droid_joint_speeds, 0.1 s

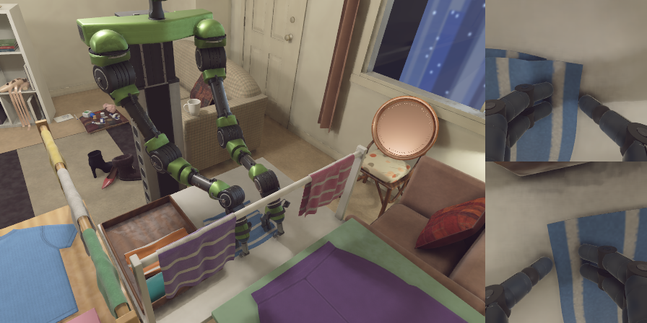R joints -16 36 58 -16 -59 -154, 719 -59 18, -3 0 -100, -100 9 3, 27, tips 0 -23 145, 12 21 146, -12 21 146. L joints -11 34 62 -9 -57 -166, 723 109 17, -2 0 -100, 100 1 -2, 27, tips 0 22 146, 12 -22 147, -12 -22 147. Torso joints 551. Base. Camera 1305 -536 1004, -63 50 -59, 60 80 5

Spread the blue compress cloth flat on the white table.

[0.00, 0.01, -0.04, 0.00, 0.02, 0.00, 0.79, 0.000, 0.000, 0.000, 0.000, 0.000, 0.000, 0.000, 0.000, 0.000, 0.00, 0.01, -0.04, 0.00, 0.02, 0.00, 0.78, 0.000, 0.000, 0.000, 0.000, 0.000, 0.000, 0.000, 0.000, 0.000, 0.000, 0.000, 0.000, 0.00]
